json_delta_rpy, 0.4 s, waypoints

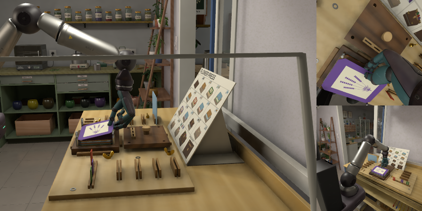R 571 -1 87, -67 -3 -74, 74 -6 -67, 0, tips 14 40 124, 25 53 126, 7 54 126, -10 43 56, -22 42 51. Base. Camera 615 -1172 427, 10 97 -23, 99 -11 -1

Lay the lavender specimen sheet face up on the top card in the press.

{"arm": {"position": {"x": 1.4, "y": 0.0, "z": -3.8}, "rotation": {"roll": 0.0, "pitch": -0.3, "yaw": 0.0}, "thumb": {"thumb_x": 1.5, "thumb_y": 5.6, "thumb_z": -1.5}, "index": {"index_x": -1.4, "index_y": -4.1, "index_z": -1.4}, "middle": {"middle_x": -0.5, "middle_y": -3.8, "middle_z": -1.9}, "ring": {"ring_x": -0.4, "ring_y": -0.5, "ring_z": 0.5}, "little": {"little_x": 0.7, "little_y": -0.8, "little_z": 0.6}}}
